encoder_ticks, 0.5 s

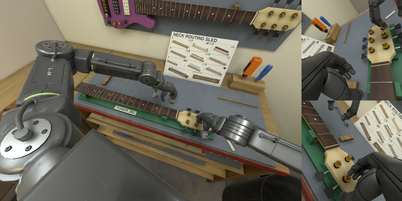R joints 73 37 -95 121 40 -61 60, 438 -15 115, -3 3 -100, 81 58 -1, 34, tips 13 16 105, 17 63 106, 3 63 105, -11 63 102, -23 64 92. L joints 87 63 -104 119 66 -41 24, 477 177 143, 0 0 -100, -75 66 0, 31, tips 12 -20 105, 17 -64 106, 3 -63 105, -11 -63 102, -23 -65 92. Torso joints 853. Base. Head 33 52. Camera 117 42 616, 51 34 -79, 55 -84 0
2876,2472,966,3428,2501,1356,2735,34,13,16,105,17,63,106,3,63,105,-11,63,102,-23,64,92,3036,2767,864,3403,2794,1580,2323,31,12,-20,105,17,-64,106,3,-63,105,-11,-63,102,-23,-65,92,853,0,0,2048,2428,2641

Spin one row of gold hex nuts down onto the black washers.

2920,2219,903,3302,2449,1180,3101,18,13,24,104,17,55,105,3,56,105,-11,57,102,-23,58,92,2970,2816,826,3418,2723,1655,2300,16,13,-26,104,17,-55,105,3,-56,105,-11,-56,102,-23,-58,92,853,0,0,2048,2427,2640
